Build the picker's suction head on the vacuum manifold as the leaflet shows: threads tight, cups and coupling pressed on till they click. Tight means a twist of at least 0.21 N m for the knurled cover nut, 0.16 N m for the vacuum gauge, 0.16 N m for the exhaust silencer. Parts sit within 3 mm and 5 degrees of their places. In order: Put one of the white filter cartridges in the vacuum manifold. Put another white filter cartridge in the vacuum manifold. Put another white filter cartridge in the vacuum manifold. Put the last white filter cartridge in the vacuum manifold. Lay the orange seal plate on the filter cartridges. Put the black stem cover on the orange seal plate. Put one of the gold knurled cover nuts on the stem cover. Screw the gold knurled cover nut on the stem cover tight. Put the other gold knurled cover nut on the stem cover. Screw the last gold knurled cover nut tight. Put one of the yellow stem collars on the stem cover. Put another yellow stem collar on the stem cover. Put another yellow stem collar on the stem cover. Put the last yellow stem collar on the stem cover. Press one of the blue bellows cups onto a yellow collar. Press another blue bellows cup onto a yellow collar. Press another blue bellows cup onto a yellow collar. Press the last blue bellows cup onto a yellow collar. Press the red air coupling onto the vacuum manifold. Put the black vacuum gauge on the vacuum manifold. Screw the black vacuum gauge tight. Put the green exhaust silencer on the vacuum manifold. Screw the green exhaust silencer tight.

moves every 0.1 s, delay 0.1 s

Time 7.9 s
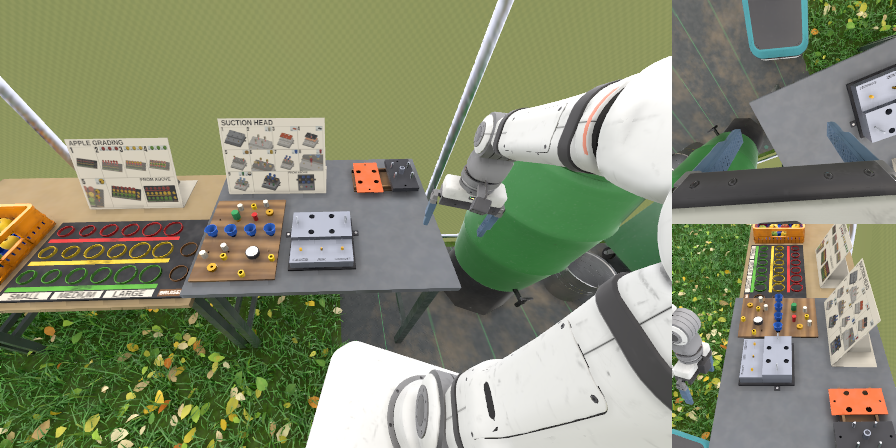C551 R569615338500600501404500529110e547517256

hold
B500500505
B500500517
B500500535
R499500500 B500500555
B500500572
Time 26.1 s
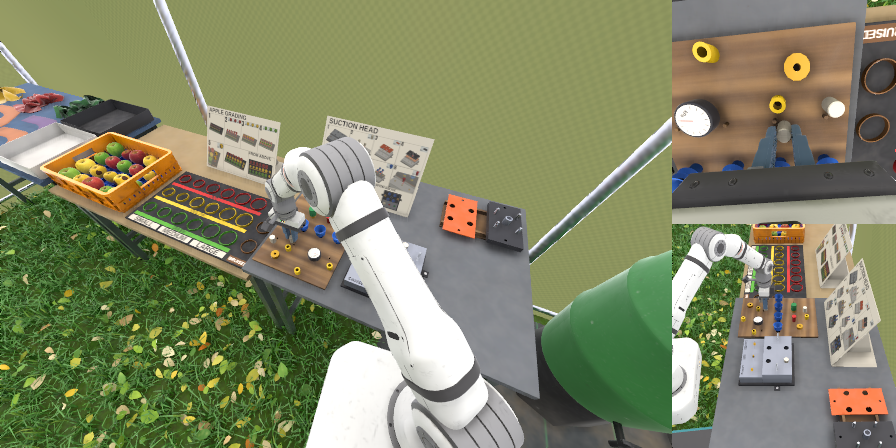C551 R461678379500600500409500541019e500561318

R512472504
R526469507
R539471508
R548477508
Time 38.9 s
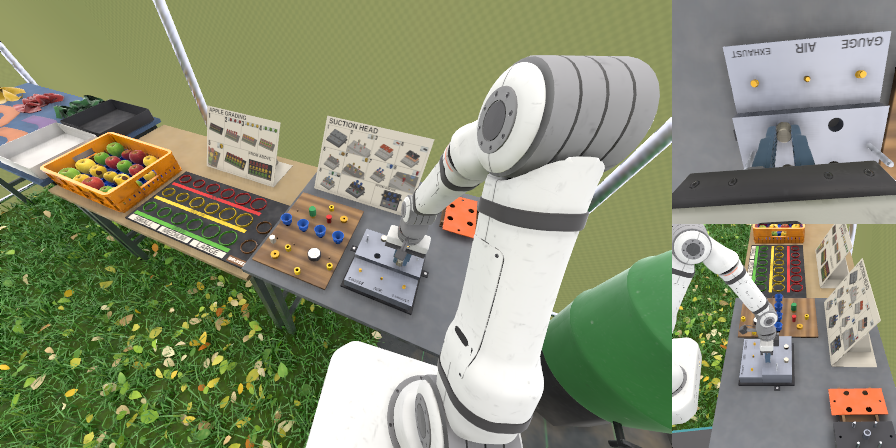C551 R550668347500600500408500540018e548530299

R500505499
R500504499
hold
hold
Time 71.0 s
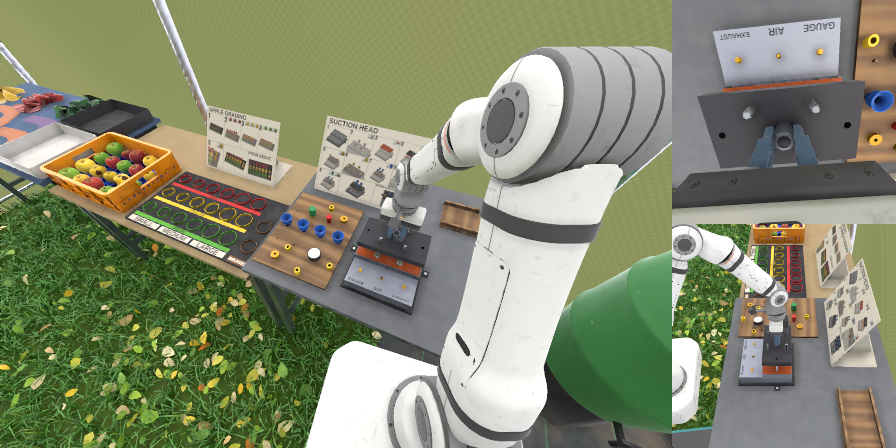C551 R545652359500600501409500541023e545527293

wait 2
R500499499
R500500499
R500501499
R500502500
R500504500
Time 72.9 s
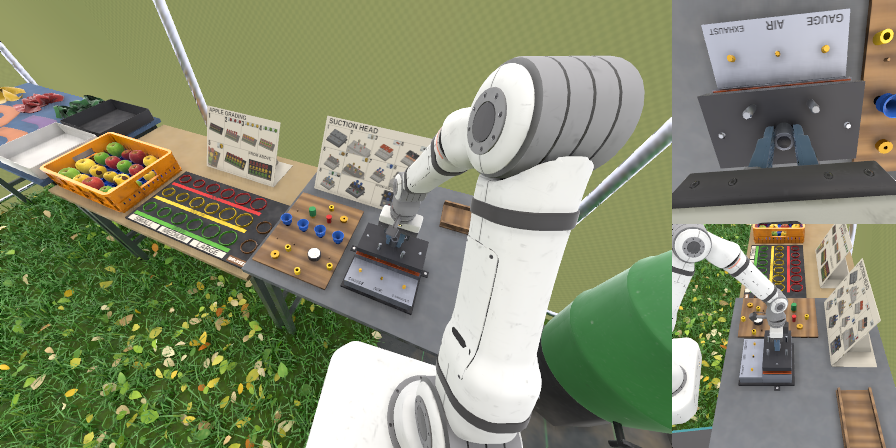C551 R545660359500600501409500541023e545531299

R500503499
R500504499
R500504500
R500502500
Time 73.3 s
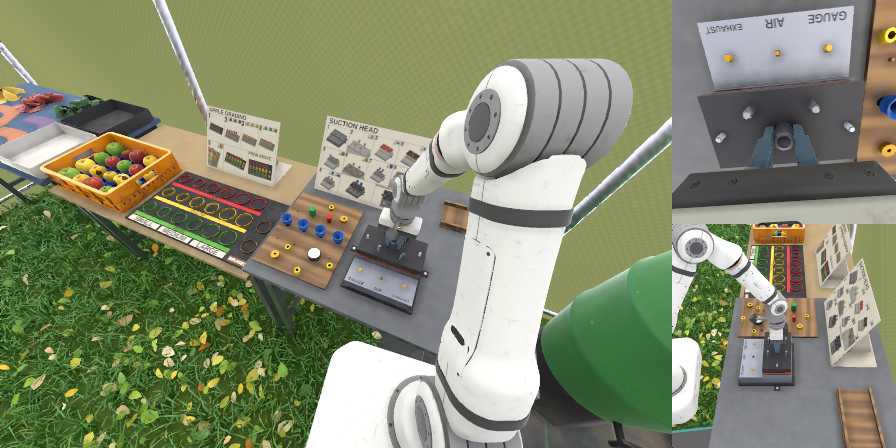C551 R545662359500600501409500541023e545531300

R500500500
R500499499499500500500
hold
hold
R500498500500500500500
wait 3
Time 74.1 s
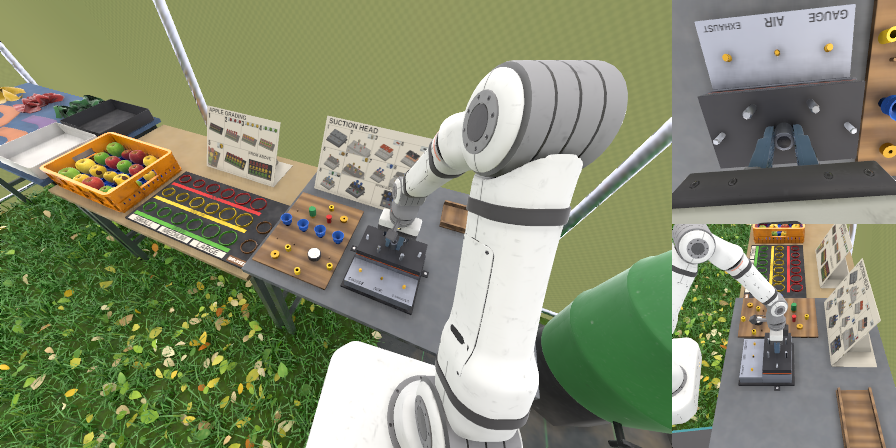C551 R545663359500600501409500541023e545532301

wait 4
R500500499500500500514
R500500499500500500510
hold
hold
hold
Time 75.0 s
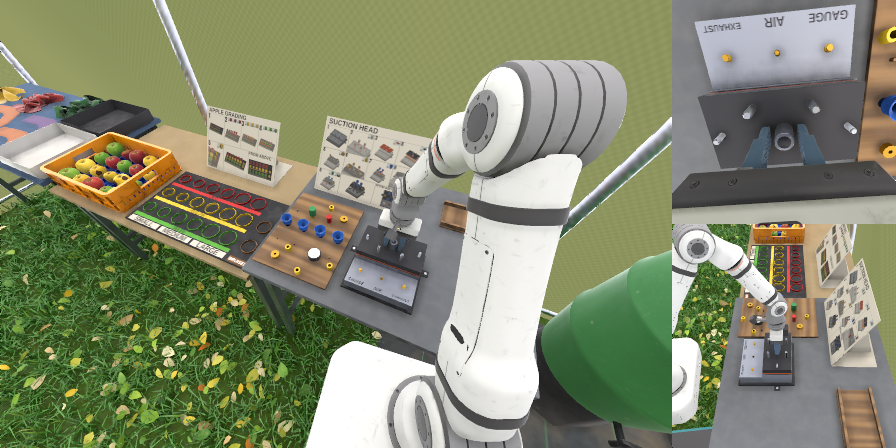C551 R545663359500600501409500541037e545532301

hold
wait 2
R500495500
R500489501
R499482502
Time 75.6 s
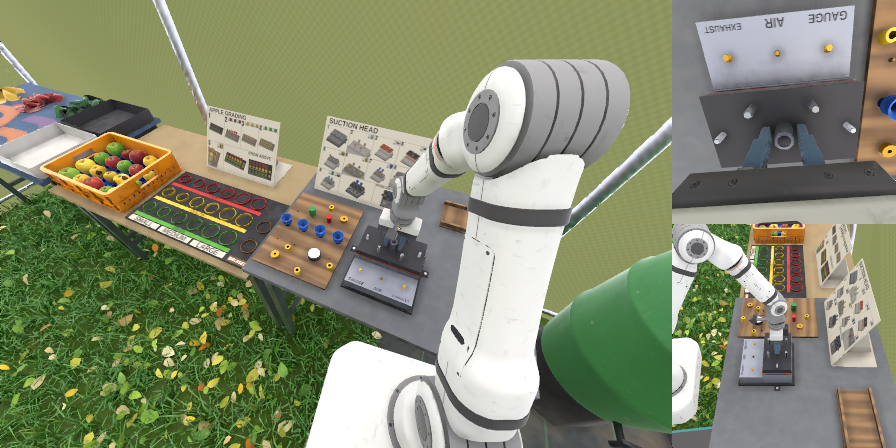C551 R545662359500600501409500541033e545532301

R496478505
R487481515499498500500
R477488527499495500510
R468497537500491500500
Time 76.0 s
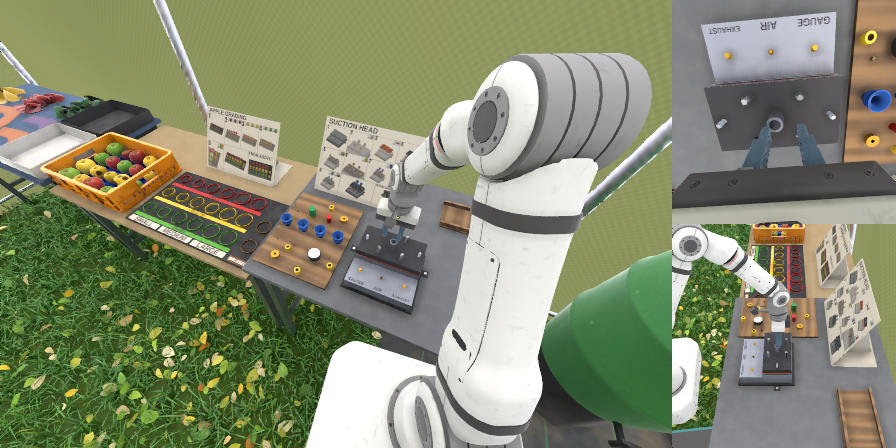C551 R542654364500600501408500539033e544530298

R464501542500488500500
R462504543500486500500
R462508544500486500500
R463512543501486500500
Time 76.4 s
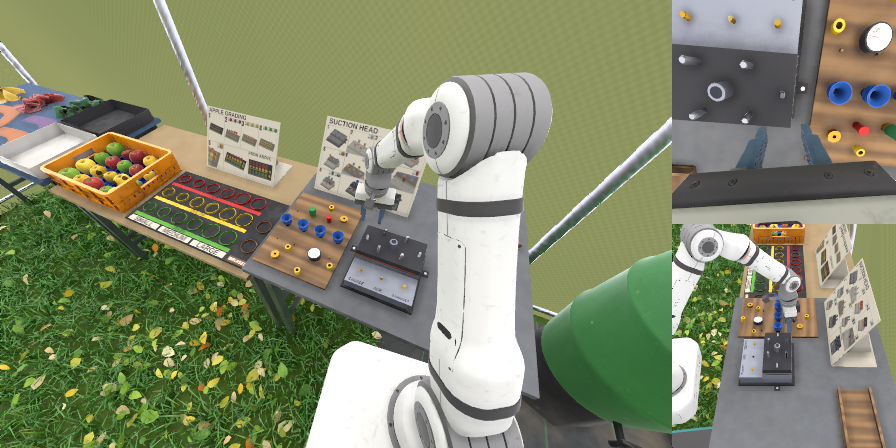C551 R527655381500600500403500523043e538537308

R464515542501486500500
R468517537500487501500
R473520532500489501500
R480521523501493500500
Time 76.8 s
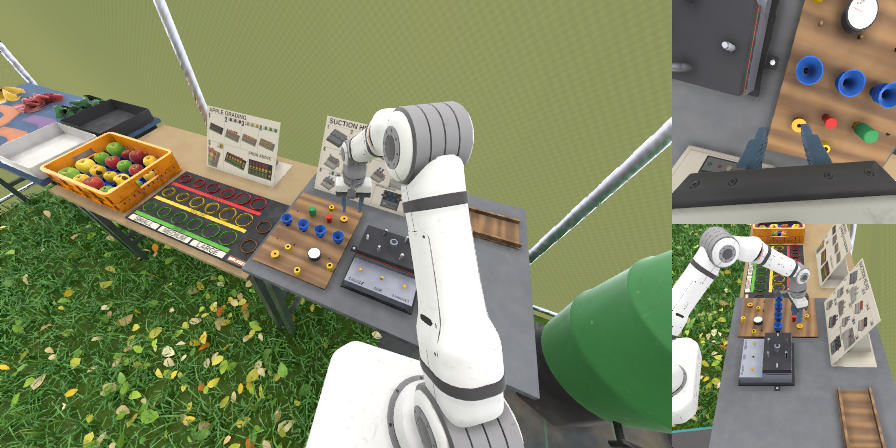C551 R513661397500600500400500504043e530549320

R486520515501496500500
R493516508
R498511504
R500505501
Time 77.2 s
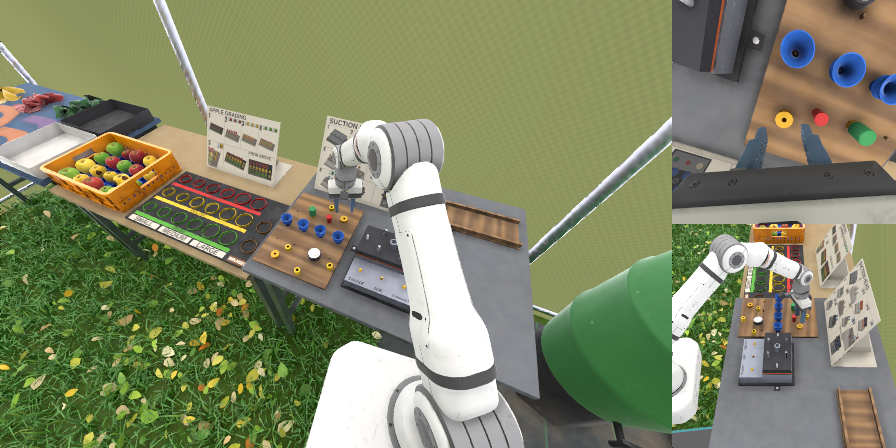C551 R508669403500600500400500498043e526559327

hold
hold
hold
R500503500
R500508499
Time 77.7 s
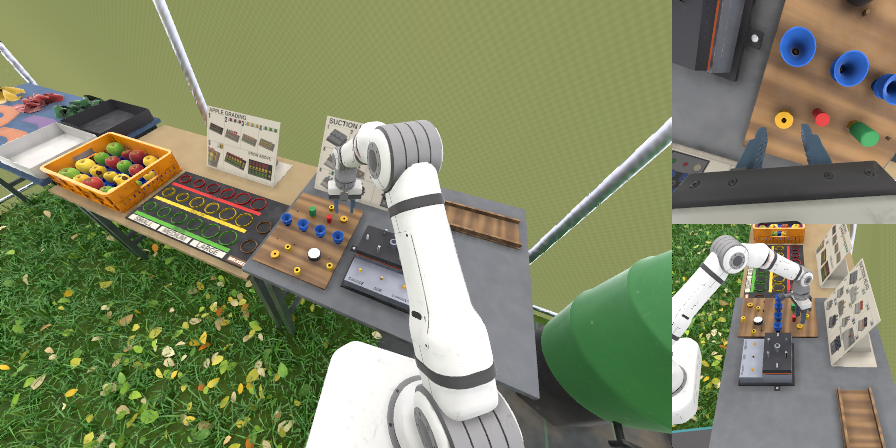C551 R508670403500600501400500498043e526559328

R500516499
R500521500
R500522500
R500519500
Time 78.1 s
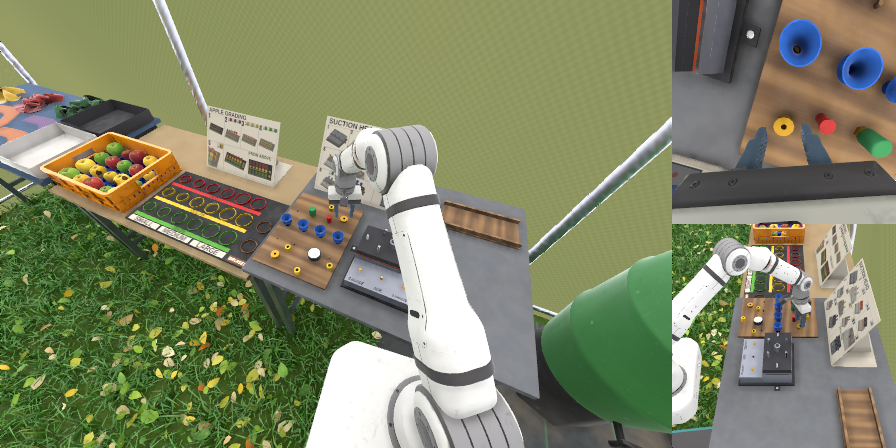C551 R508677403500600500400500498043e525562330

R500513500
R500508499
R500503500
hold
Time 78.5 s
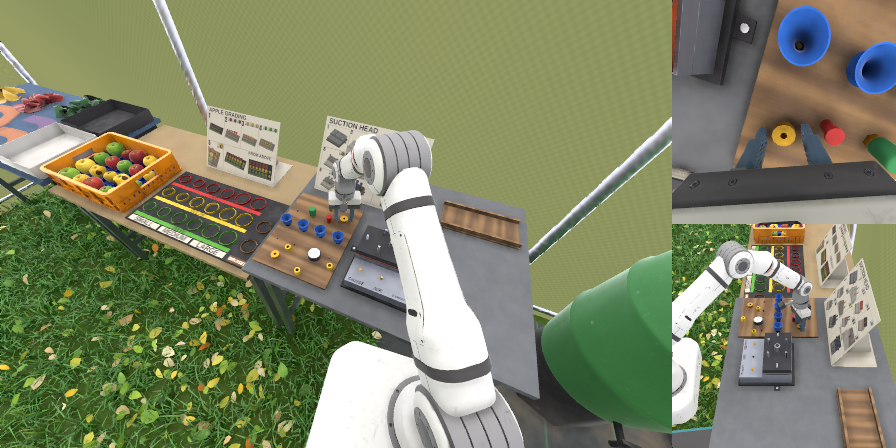C551 R508682403500600500400500498043e525566332

R500500500500500500460
R500500500500500500460
R500500500500500500460
R500499500500500500460
R500499500500500500467
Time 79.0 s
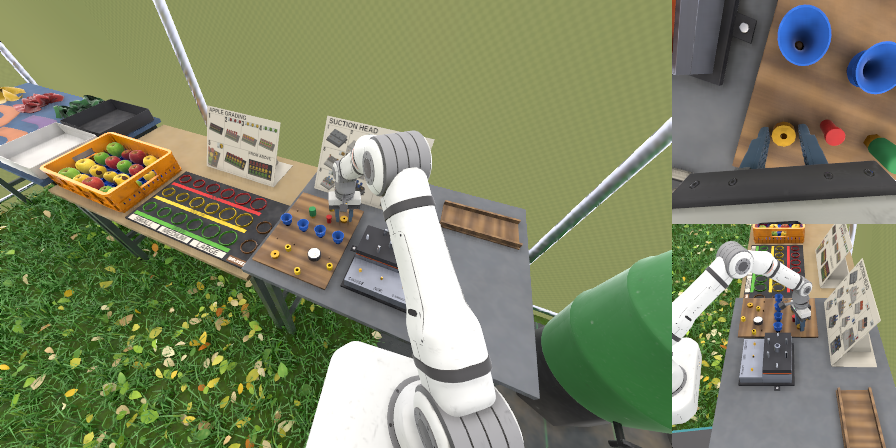C551 R508682403500600500400500498033e525566332

hold
hold
hold
R500495500
R502488499
